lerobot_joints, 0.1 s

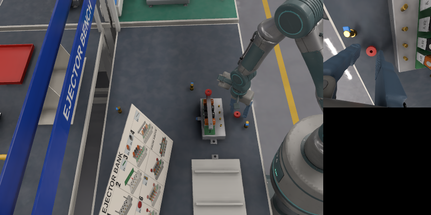R joints 35 35 131 1 13 75, 353 -226 38, 0 0 -100, 93 -36 0, 42. Torso joints 269. Base. Camera 469 581 1227, 15 -54 -83, -98 -18 -6
{"j1.pos": 35.1, "j2.pos": 35.5, "j3.pos": 131.5, "j4.pos": 0.8, "j5.pos": 12.9, "j6.pos": 75.1, "grip.pos": 47, "t1.pos": 269.4, "forward.pos": 0.0, "left.pos": 0.0, "turn_left.pos": 0.0}

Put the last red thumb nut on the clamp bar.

{"j1.pos": 35.2, "j2.pos": 37.6, "j3.pos": 131.1, "j4.pos": 1.0, "j5.pos": 11.0, "j6.pos": 74.8, "grip.pos": 47, "t1.pos": 269.3, "forward.pos": 0.0, "left.pos": 0.1, "turn_left.pos": 0.0}
